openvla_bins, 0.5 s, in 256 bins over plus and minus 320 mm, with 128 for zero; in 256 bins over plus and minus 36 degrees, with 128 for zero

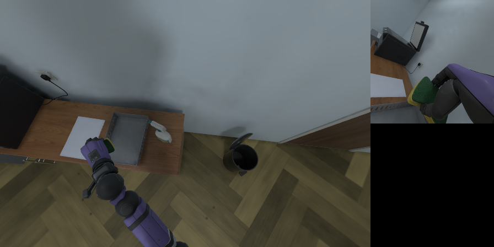R -376 108 593, -34 -3 94, -58 -78 -23, 40, tips 17 13 123, 20 69 123, 4 67 123, -13 63 121, -28 63 108. Base. Camera 1701, 0 -36 -93

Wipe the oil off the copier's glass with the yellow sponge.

128 128 128 128 128 128 66 128 128 128 128 128 128 128 128 128 128 128 128 128 128 128 128 182 128
